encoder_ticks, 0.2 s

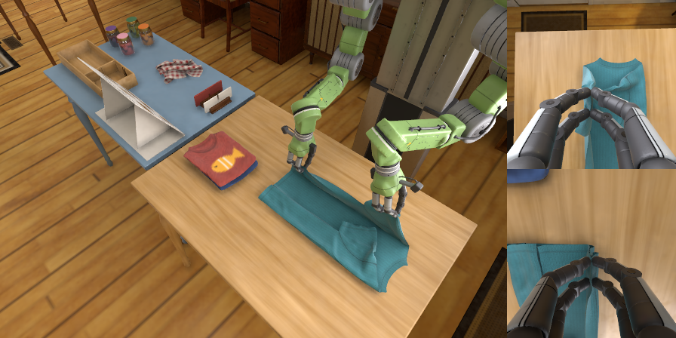R joints -11 -44 46 97 137 123 -31, 305 -152 62, 0 0 -100, -100 0 0, 0, tips 18 -7 147, 18 8 147, -18 7 148, -18 -9 148. L joints -22 -47 63 93 94 155 -54, 319 185 150, 0 34 -94, 100 -4 -2, 0, tips 19 5 147, 18 -9 147, -18 -9 148, -18 5 147. Torso joints 783. Base. Camera 934 279 972, -43 -46 -78, -70 71 -4
1918,1543,2570,3157,3611,3446,1694,0,18,-7,147,18,8,147,-18,7,148,-18,-9,148,1795,1515,2763,3103,3115,3807,1435,0,19,5,147,18,-9,147,-18,-9,148,-18,5,147,783,0,0,2048

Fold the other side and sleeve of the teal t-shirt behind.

1922,1564,2569,3138,3611,3445,1690,0,18,22,128,18,-33,119,-18,-34,118,-18,33,118,1825,1573,2747,3064,3158,3769,1385,0,18,-25,128,18,31,119,-18,32,119,-18,-33,118,783,0,0,2048
